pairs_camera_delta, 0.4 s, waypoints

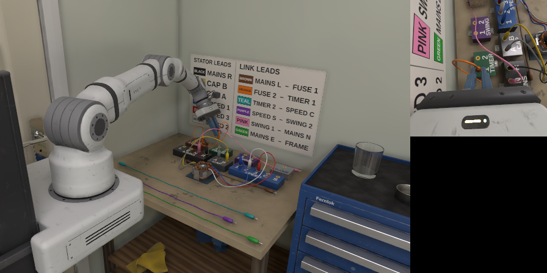R 53 -18 1446, 42 91 0, -59 27 -76, 12. Base. Camera 602, 3 -93 -36

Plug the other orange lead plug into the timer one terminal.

position x=+0 y=+2 z=+1 rotation rx=-0.3 ry=+1.2 rz=-1.1 grip=-12 | base forward=+0 left=+0 turn_left=+0.0
